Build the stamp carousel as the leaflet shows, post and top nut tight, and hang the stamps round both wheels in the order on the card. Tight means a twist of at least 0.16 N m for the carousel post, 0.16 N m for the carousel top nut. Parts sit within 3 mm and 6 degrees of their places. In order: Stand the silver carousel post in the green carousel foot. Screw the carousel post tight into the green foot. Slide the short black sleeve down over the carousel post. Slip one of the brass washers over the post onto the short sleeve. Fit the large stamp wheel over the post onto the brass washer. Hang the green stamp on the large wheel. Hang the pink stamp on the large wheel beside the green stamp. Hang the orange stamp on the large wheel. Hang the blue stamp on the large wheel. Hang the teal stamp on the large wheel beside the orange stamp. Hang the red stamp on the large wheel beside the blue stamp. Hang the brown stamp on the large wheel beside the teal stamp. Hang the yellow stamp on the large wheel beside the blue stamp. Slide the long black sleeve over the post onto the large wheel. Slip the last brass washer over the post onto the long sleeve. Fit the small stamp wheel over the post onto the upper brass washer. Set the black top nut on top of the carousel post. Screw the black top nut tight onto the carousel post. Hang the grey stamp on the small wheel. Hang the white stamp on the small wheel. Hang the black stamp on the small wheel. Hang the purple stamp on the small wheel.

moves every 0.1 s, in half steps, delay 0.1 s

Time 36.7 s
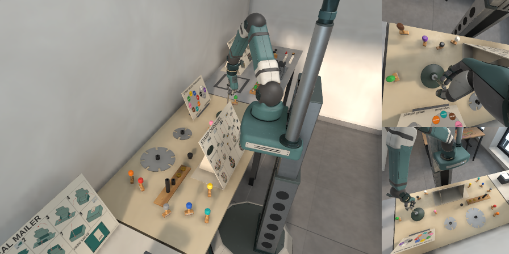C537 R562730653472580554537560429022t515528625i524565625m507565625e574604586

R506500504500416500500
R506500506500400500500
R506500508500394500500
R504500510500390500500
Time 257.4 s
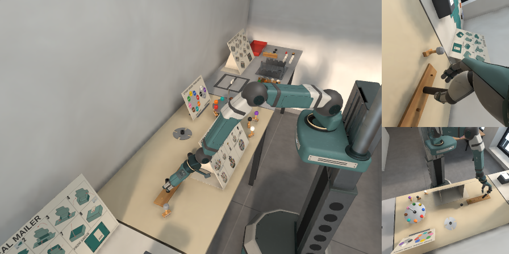C537 R477763481462584538430500429039t515520625i524574625m506574625e562643492

hold
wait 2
R498506502
R496514506
R493524510500502500500
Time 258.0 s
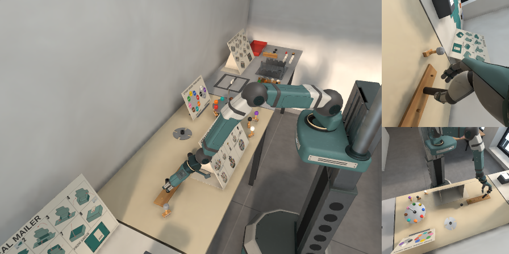C537 R477764481462584538430500429039t515520625i524574625m506574625e562644492

R489534513
R487542517500504500500
R485544517
R487538513500502502500
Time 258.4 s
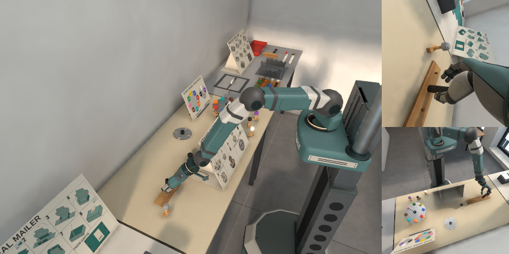C537 R475771484463584539428500430039t515520625i524574625m506574625e560652493

R491528510500502502500t500506500i500496500m500495500
R494518506
R496510504t500506500i500496500m500495500
Rt500505500i500496500m500495500
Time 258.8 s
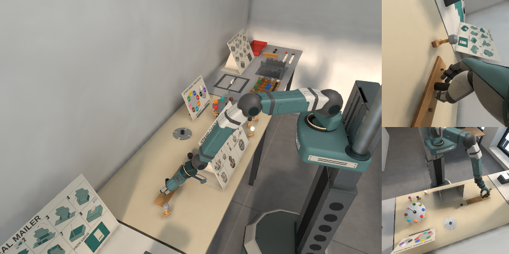C537 R473777486462584539428500431031t515525625i524571625m506570625e560658494

Rt500504500i500496500m500495500
Rt500504500i500496500m500495500
Rt500504500i500496500m500495500
Rt500504500i500496500m500495500
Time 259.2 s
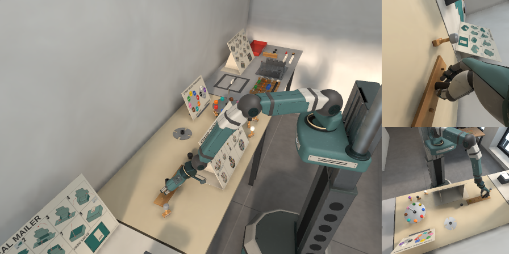C537 R473777486462584539428500431020t516530625i524566625m506564625e560658494

Rt499500500i500496500m500497500
Ri500495500m500500499
Ri500495500
Ri500495500
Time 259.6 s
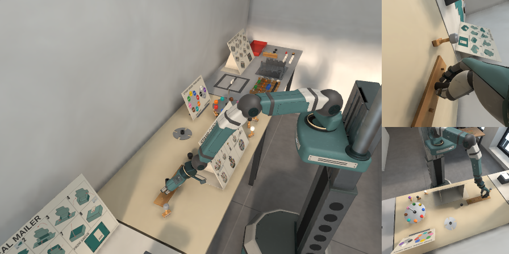C537 R473777486462584539428500431018t515529625i524561625m506563625e560658494

Rt501505499i499500500m500498500
Rt501510497i499499499m500496499
hold
Ri500496499m500496499
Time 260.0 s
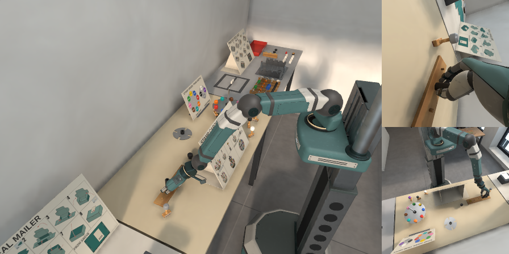C537 R473777486462584539428500431015t515531624i524561626m507562625e560658494

Rt500508498i499495498m500495498
hold
hold
R500492500i500497499m499495498
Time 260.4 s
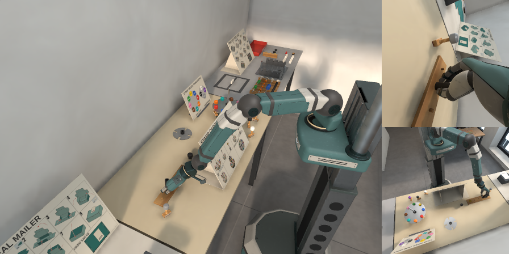C537 R473777486462584539428500431014t515531624i523560625m507562625e560658494

R500482500
R500462502
R500444502
R502420506
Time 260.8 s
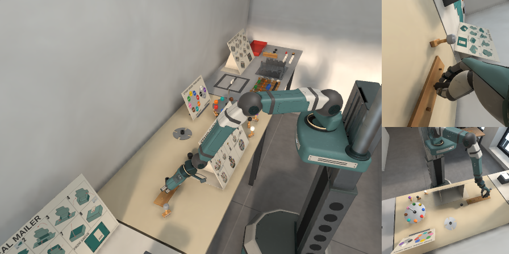C537 R473772486462584539428500431014t515532624i524560625m506562625e560651494

R505400510500502500500
R511380523500504500500
R518372537500506498500t501510497i499496499m500494498
R525374553500508498500t501512497i499495499
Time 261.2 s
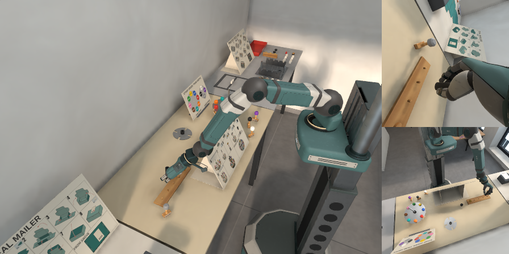C537 R474751489462584540426499432014t515532624i524560625m506562625e565630497

R534384568500512498500m500493497
R541394586500514500500t500512497i499495498
R547406599500516500500
R552420609500520498500
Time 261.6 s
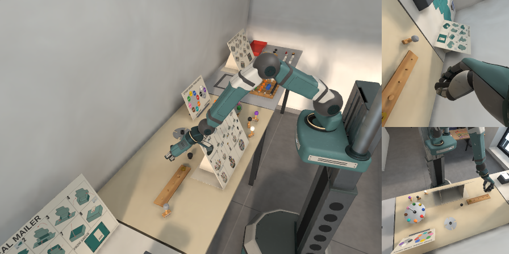C537 R482728503466584543421499438013t515532624i524559625m506562625e576610504

R556434617500522498500
R560446623500522498500
R561454627500524498500
R563464630500526500500
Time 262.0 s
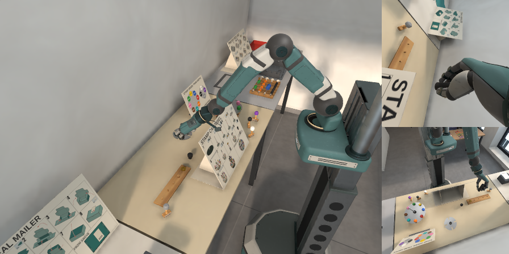C537 R494715525473584547413499451013t515532624i524559625m506562625e587598513

R563472632502526500500
R565478636502528498500
R565482636500528498500
R567488636500530500500
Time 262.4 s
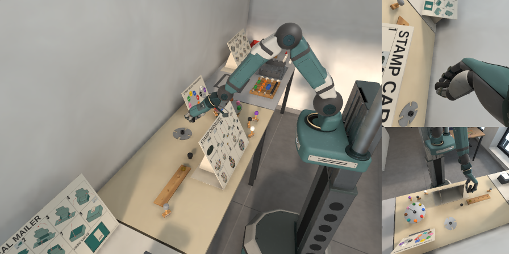C537 R507709551482584551405500468013t515532624i524559625m506562625e595593522

R567494636502530500500
R569498638502530498500
R567500638500530498500
R567502636500530500500
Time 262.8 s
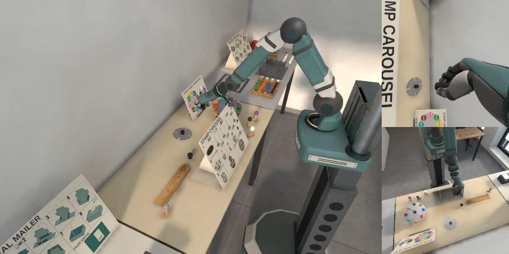C537 R522708580494584553400500490013t515532624i524559625m506562625e600592531

R569506636502528500500
R569510636502528500500
R569512636502528500500
R569514636500528500500
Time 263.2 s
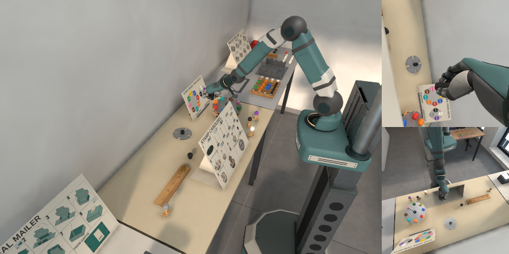C537 R533709603504584554400500508013t515532624i524559625m506562625e603595542

R569516636500526498500
R569520636502526498500
R567522632502524500500
R562520619502522500500
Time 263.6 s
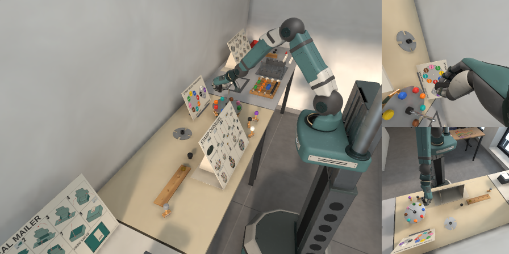C537 R547713629514584552403500525013t515532624i524559625m506562625e606602554

R555518601502518500500
R540514574502512500500
R526510547502508500500
R513504523
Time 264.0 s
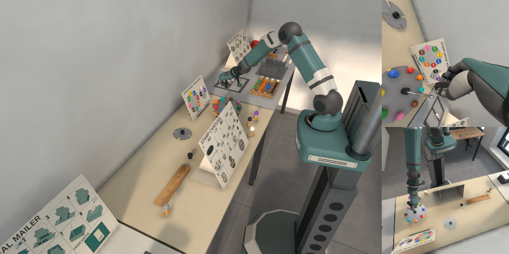C537 R556716647519584550407500536013t515532624i524559625m506562625e608607562

Rt499508498i499498500m500494498
hold
hold
Ri500497499
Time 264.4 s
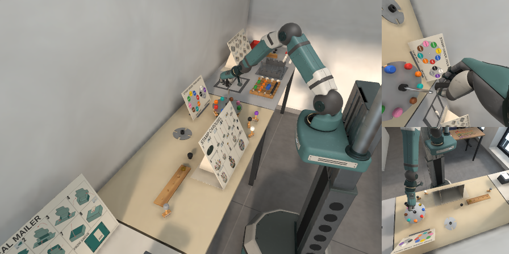C537 R557716649520584551407500537014t515532624i523560625m507562625e608608562

hold
hold
R506502504496504502500
R509504511494508502500
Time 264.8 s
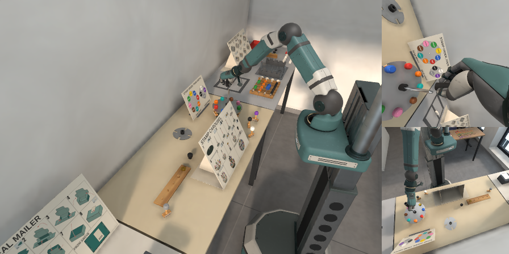C537 R557716649520584551407500537014t515531625i524559625m507562625e609608563

R513508515492510504500
R515512517492512504500
R513516513494510504500
R510516509496508504500
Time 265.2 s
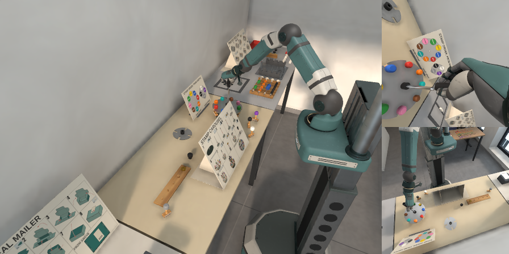C537 R560719652521587544410500544014t515531625i524559625m507562625e609610565

R506518504
R502518502
R500514500
R500512500
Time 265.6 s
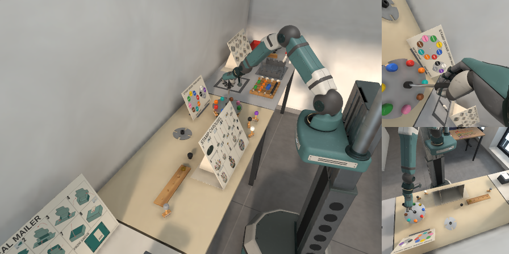C537 R561722652521588542411499546014t515531625i524559625m507562625e609612566

R500508500
R500506500
hold
hold
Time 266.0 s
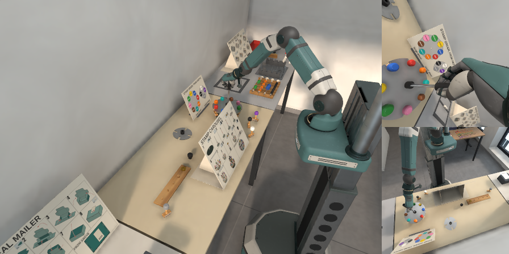C537 R561724653521588542411499546014t515531625i524559625m507562625e608613567

hold
R500508500
R500518500
R500536500
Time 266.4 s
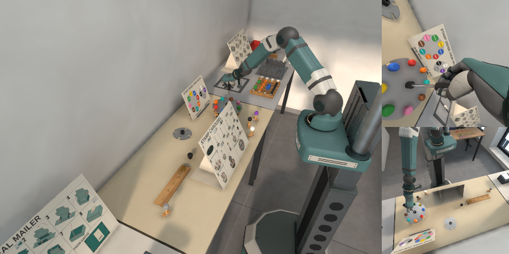C537 R561726652521588542411499546014t515531625i524559625m507562625e608614567

R500552500
R500568500
R500576500
R500576500
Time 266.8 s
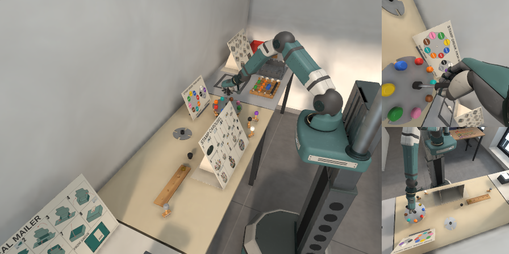C537 R561739652521588542411500546014t515531625i524559625m507562625e606623572

R500568500
R500556498
R500542498
R500526498
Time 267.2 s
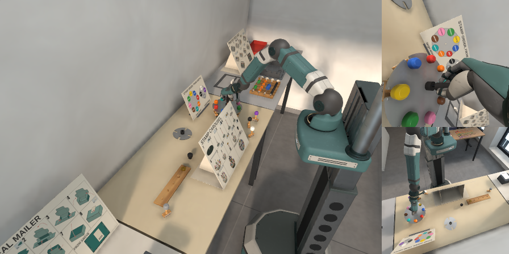C537 R561751652521588542411499546014t515531625i524559625m507562625e604631575

R500512500
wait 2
Rt500505499i500499500m500497499
Rt501500500i500499500m500499500
Rt500498500i500502500m500502500
Rt500496500i500504500m500504500
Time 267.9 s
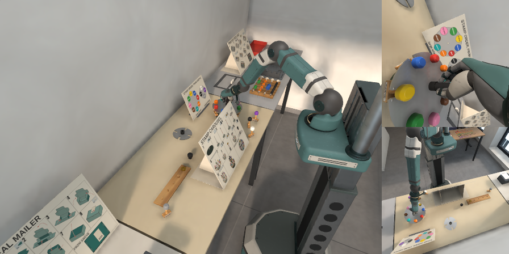C537 R561752652521588542411499546016t515530625i524560625m507563625e604633575

Rt500490500i501512500m500511500
Ri500512500m500510500
Rm500506500
Ri499503500
